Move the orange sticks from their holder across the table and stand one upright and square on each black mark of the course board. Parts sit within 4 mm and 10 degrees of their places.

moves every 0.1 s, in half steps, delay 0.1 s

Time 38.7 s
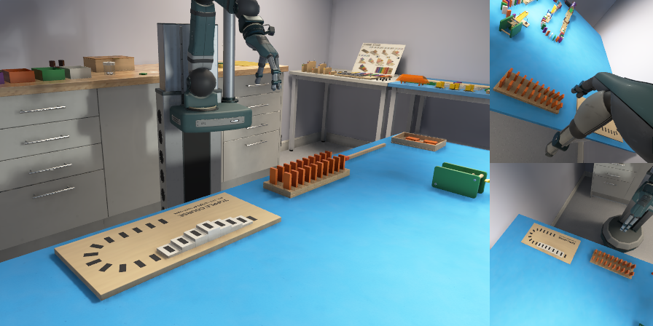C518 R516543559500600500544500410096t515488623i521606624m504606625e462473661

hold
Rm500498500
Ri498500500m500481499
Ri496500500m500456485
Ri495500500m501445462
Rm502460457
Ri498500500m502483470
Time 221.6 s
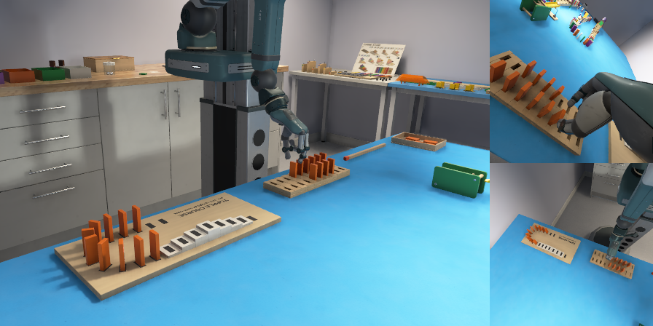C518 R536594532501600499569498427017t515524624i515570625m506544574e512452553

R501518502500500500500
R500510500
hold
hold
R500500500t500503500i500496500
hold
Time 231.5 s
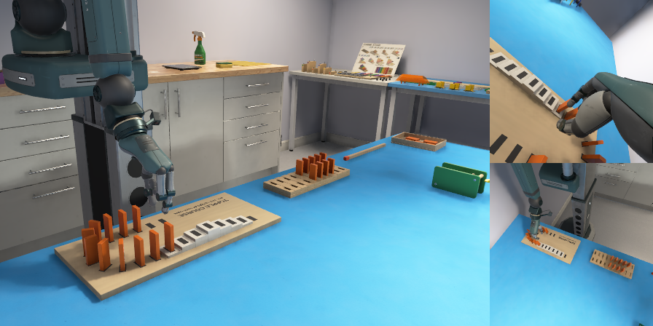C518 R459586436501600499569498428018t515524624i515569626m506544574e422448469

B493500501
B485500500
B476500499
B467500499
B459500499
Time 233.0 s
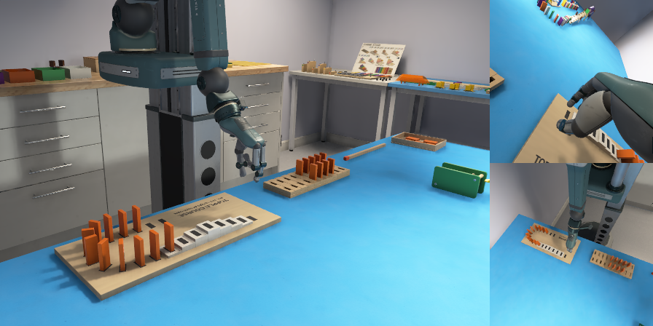C518 R512587490501600499568498427018t515524624i515569626m506544574e476448523

B431500498
B434500499
B439500499
B444500499
B450500499
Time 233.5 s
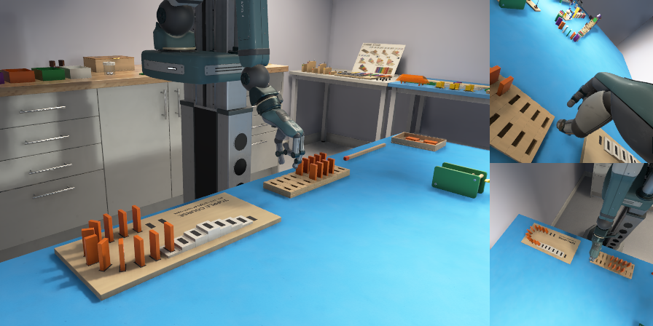C518 R536587513501600498568498427018t515524624i515569626m506544574e500448546

B456500500
B463500500
B471500500
B480500499
B489500500
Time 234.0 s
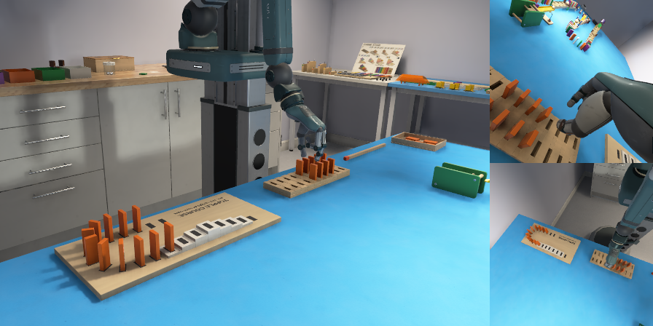C518 R548586525501600498568498427018t515524624i515569626m506544574e512448559

hold
hold
hold
hold
R504520507500498500500
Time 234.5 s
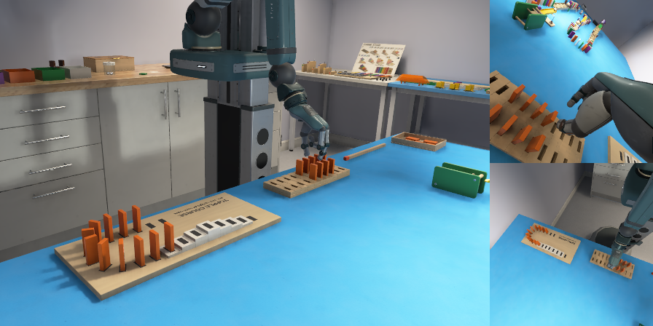C518 R549587526501600499568498427018t515524624i515569626m506544574e513448559

R505540513
R503544510
R502532503
R501520502500500500500
R501510502
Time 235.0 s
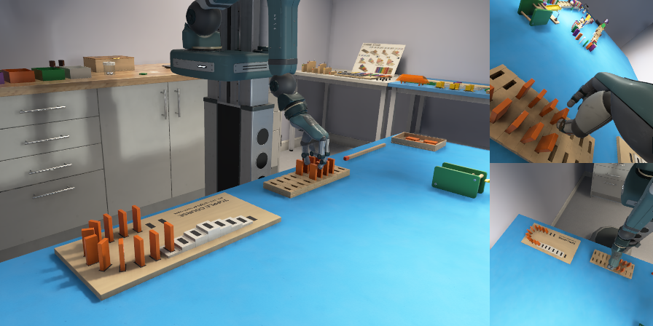C518 R550595528501600499569498428018t515524624i515569626m506544574e517456557

R500504500
hold
Rt500504501i500495500
hold
Rt500504500i500494500
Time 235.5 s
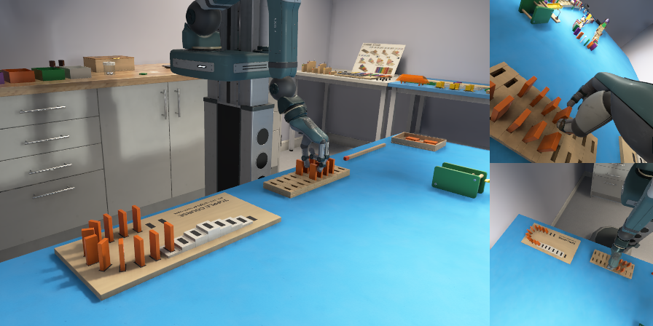C518 R550596528501600499569498428012t516527625i515565626m506544574e517456557

Rt500506500i500494500
Ri500494500
Rt500501499i500497499
Rt500504498i501495498m500500498
Ri501496498m500500497
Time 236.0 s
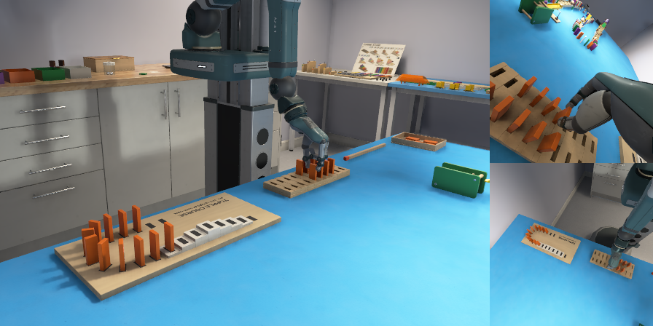C518 R550596528501600499569498428010t515528624i515562625m506544573e517456557

Rt500507499i501495499m500500497
Rt500506499m500500497
hold
R500498500
R500486500
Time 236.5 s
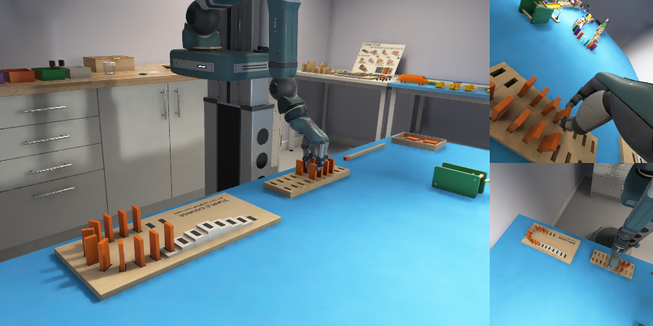C518 R550596528501600499569498428009t515529624i516562626m507544570e517456557

R498470501
R498456501
R498446501i501494498m500500498
R500442500
R502444499
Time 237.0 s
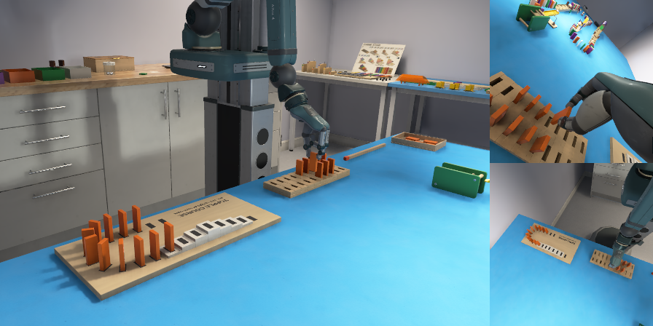C518 R550584528502600499569498428009t515529624i516562626m507544568e513446561

R508454493
R515466486
R526482473
R534494463
R534500463
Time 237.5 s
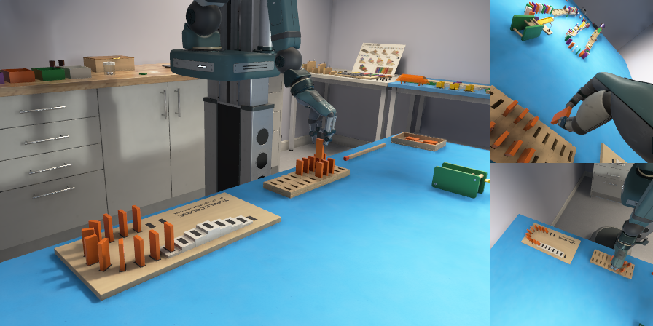C518 R556577522501600499569498428009t515529624i516562625m507544568e511442564

R529500471
R516500484
hold
hold
R500498500
Rt501506499i500495499
